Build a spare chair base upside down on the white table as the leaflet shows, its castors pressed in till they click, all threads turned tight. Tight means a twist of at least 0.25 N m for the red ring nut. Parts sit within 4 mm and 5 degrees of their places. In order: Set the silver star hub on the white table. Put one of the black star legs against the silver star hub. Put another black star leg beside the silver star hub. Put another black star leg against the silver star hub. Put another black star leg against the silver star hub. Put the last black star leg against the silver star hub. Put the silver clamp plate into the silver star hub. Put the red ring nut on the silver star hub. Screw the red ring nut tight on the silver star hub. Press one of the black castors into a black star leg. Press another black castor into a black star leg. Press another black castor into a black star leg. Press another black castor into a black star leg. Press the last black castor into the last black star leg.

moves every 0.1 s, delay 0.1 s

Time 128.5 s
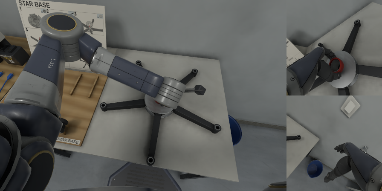C558 R624567326500600500515500599096t515488623i521606624m504606625r487607622l472604602e631567244 L521630331500600500503500400051t515487625i524421625m506421625r490457556l478458551e451559330 E509558

L499503499500553500500e452482491
L499503499500553500500e456478489
L499504498500545500500
L498504498500536499500e488476492
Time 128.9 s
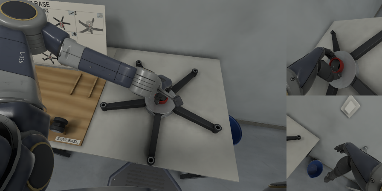C558 R624566326500600500515500599096t515488623i521606624m504606625r487607622l472604602e631567244 L522630331499600500434499425051t516487625i524421625m506421625r490457556l478458551e432549326 E509558

L498504497499532499500e501468493
L498504498499528500500e511468494
L498503499500522500500e508484497
L498503499500518499500t504457487
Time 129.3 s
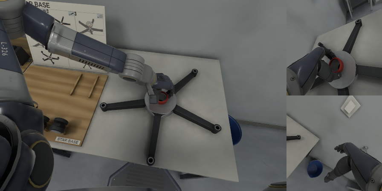C558 R624567326500600500515500599096t515488623i521606624m504606625r487607622l472604602e631568244 L521630330499600500406499465051t516487624i524421625m506421625r490457556l478458551e432535322 E509558

L498503499500518499500
L498503499500518500500
L499503499500518500500
L499503499500521500500t502457487m500521494e491537502
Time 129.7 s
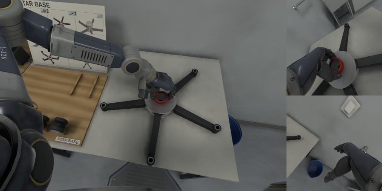C558 R624567326500600500515500599096t515488623i521606624m504606625r487607622l472604602e631567244 L521630330500600500400500492051t516487625i524421625m506421625r490457556l478458551e426544323 E509558

L498503499500531500500
L498503499500539500500e510542505
L498503499500545500500e524530508
L498503499500551500500
